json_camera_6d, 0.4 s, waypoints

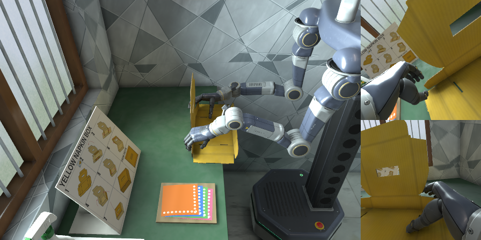R 104 -46 1490, -47 86 -19, -88 -48 -5, 96, tips 20 -13 123, 21 99 126, 4 107 125, -12 106 122, -26 96 106. L 70 110 1238, -13 72 68, 98 20 -3, 34, tips 15 -22 124, 21 -71 125, 4 -72 125, -12 -72 122, -28 -74 109. Base. Camera 1730, -6 -78 -62
{"right": {"position": [0.104, -0.046, 1.490], "rotation": [0.132, -0.145, -0.981, -0.875, -0.482, -0.046], "gripper": 0.096, "thumb": [0.020, -0.013, 0.123], "index": [0.021, 0.099, 0.126], "middle": [0.004, 0.107, 0.125], "ring": [-0.012, 0.106, 0.122], "little": [-0.026, 0.096, 0.106]}, "left": {"position": [0.070, 0.110, 1.238], "rotation": [0.152, -0.668, 0.729, 0.980, 0.196, -0.025], "gripper": 0.034, "thumb": [0.015, -0.022, 0.124], "index": [0.021, -0.071, 0.125], "middle": [0.004, -0.072, 0.125], "ring": [-0.012, -0.072, 0.122], "little": [-0.028, -0.074, 0.109]}, "base": [0.000, 0.000, 0.000]}

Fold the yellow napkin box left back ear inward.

{"right": {"position": [0.107, -0.035, 1.495], "rotation": [0.160, -0.116, -0.980, -0.870, -0.485, -0.084], "gripper": 0.096, "thumb": [-0.011, -0.018, 0.114], "index": [0.022, 0.098, 0.126], "middle": [0.004, 0.106, 0.125], "ring": [-0.012, 0.107, 0.122], "little": [-0.027, 0.094, 0.107]}, "left": {"position": [0.068, 0.112, 1.244], "rotation": [0.153, -0.645, 0.748, 0.978, 0.207, -0.022], "gripper": 0.034, "thumb": [0.015, -0.023, 0.124], "index": [0.021, -0.071, 0.126], "middle": [0.004, -0.072, 0.125], "ring": [-0.012, -0.073, 0.122], "little": [-0.028, -0.074, 0.109]}, "base": [0.000, 0.000, 0.000]}
